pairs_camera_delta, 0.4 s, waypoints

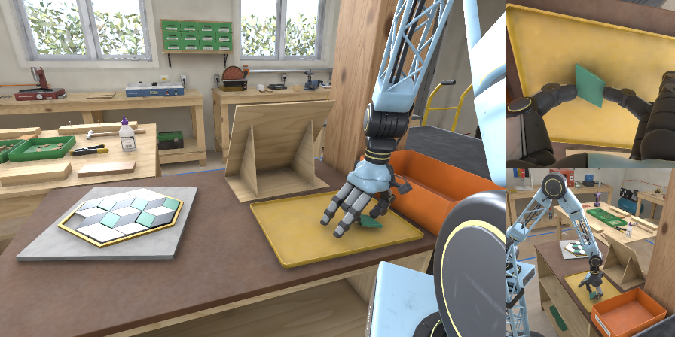R 310 140 758, -1 92 40, -92 15 -36, 38, tips 0 -33 158, 30 117 164, 0 29 160, -30 112 167. Base. Camera 1329, 1 -92 -39

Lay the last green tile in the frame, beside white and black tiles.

position x=-74 y=-20 z=-10 rotation rx=-0.3 ry=+2.0 rz=+0.9 grip=-15 thumb thumb_x=+0 thumb_y=+2 thumb_z=-1 index index_x=+0 index_y=-4 index_z=+3 middle middle_x=+0 middle_y=-3 middle_z=-1 ring ring_x=+0 ring_y=-1 ring_z=+1 | base forward=+0 left=+0 turn_left=+0.0
